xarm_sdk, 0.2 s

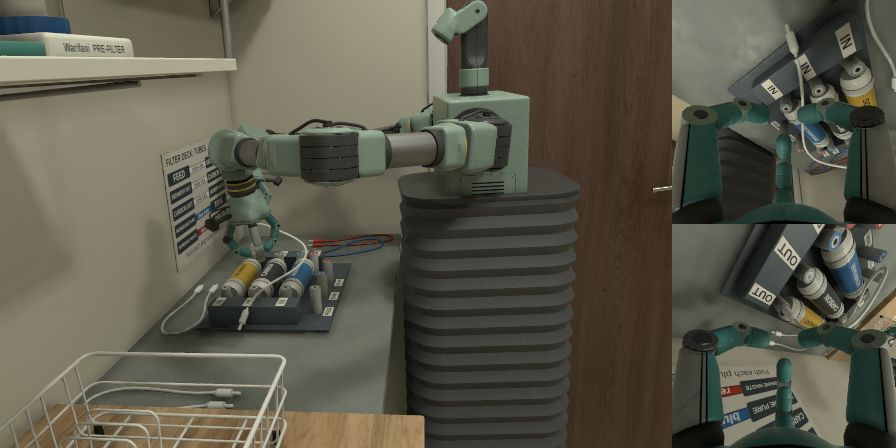R 609 -168 163, -9 54 -84, -4 84 55, 33, tips 0 -24 133, 21 12 133, -21 12 132. L 519 207 171, -10 -16 -98, 98 -19 -6, 32, tips 0 24 133, 21 -12 133, -21 -12 133. Base. Camera 269 1345 552, 7 -96 -27, -100 -5 -6
right.set_servo_cartesian([609.0, -167.9, 163.2, 146.9, -2.8, -175.2])
right.set_gripper_position(198)
right.move_thumb(0.0, -24.4, 132.6)
right.move_index(21.4, 12.3, 132.8)
right.move_middle(-21.0, 12.5, 132.3)
left.set_servo_cartesian([518.7, 207.4, 171.2, -176.3, 10.3, 79.5])
left.set_gripper_position(194)
left.move_thumb(0.0, 24.0, 132.8)
left.move_index(21.3, -12.1, 133.0)
left.move_middle(-20.8, -12.4, 132.5)
base.move(0.0, 0.0, 0.0)

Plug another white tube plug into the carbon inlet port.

right.set_servo_cartesian([609.0, -167.8, 163.2, 146.9, -2.8, -175.2])
right.move_thumb(0.0, -24.9, 132.8)
right.move_index(21.7, 12.6, 132.9)
right.move_middle(-21.0, 12.5, 132.2)
left.set_servo_cartesian([531.7, 185.0, 124.9, -178.1, 12.1, 70.2])
left.move_thumb(0.0, 24.1, 133.3)
left.move_index(21.3, -12.2, 132.9)
left.move_middle(-21.2, -12.1, 132.9)
